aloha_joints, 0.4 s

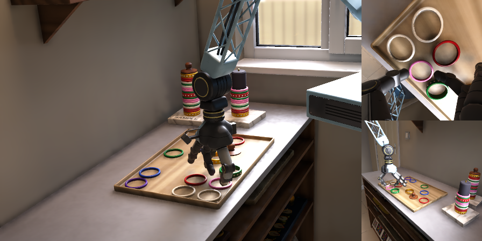R joints -86 44 -33 126 59 27 20, 328 435 35, -1 0 -100, 97 -25 -1, 57, tips 0 -41 165, 30 124 157, 0 39 167, -30 124 158. Torso joints 523. Camera -699 1263 671, 78 -54 -33, -59 -80 -8
[-1.505, 0.774, -0.573, 2.196, 1.023, 0.468, 0.356, 0.38, 0.000, -0.041, 0.165, 0.030, 0.124, 0.157, 0.000, 0.039, 0.167, -0.030, 0.124, 0.158, 0.523]

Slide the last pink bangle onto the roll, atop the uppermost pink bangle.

[-1.489, 0.797, -0.540, 2.195, 1.053, 0.425, 0.334, 0.38, 0.000, -0.042, 0.165, 0.030, 0.125, 0.157, 0.000, 0.039, 0.167, -0.030, 0.125, 0.157, 0.523]
